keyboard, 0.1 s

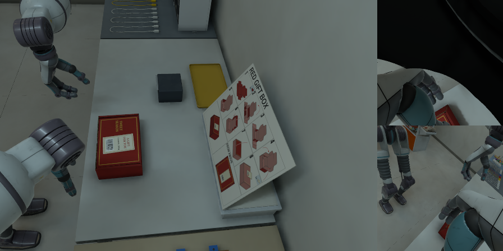R -280 722 386, 7 98 -16, -40 17 90, 87, tips 21 4 153, 30 112 155, 6 112 155. L -349 736 761, 68 72 12, 71 -69 11, 49, tips 21 -23 153, 30 -93 154, 6 -93 154. Base. Camera 953, 6 77 63, 100 -8 0

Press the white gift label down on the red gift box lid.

R> r1 s1 x1
